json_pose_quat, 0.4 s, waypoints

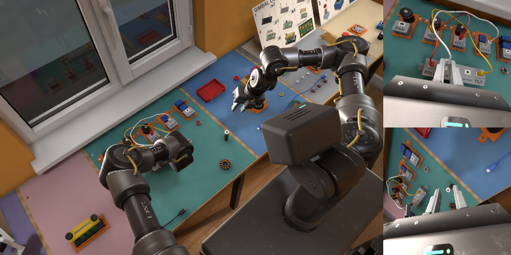R 503 -337 176, 31 17 -94, -57 -76 -32, 30. L 604 4 84, 72 1 -70, 1 -100 0, 13. Base. Camera 32 243 1130, 46 -33 -83, -64 -77 -5
{"right": {"position": [0.503, -0.337, 0.176], "rotation": [0.133, -0.930, 0.322, -0.119], "gripper": 0.030}, "left": {"position": [0.604, 0.004, 0.084], "rotation": [0.002, -0.921, -0.002, -0.390], "gripper": 0.013}, "base": [0.000, 0.000, 0.000]}

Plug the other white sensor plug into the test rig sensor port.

{"right": {"position": [0.458, -0.382, 0.177], "rotation": [0.159, -0.908, 0.385, -0.055]}, "left": {"position": [0.604, 0.005, 0.071], "rotation": [0.001, -0.921, -0.002, -0.390], "gripper": 0.000}}
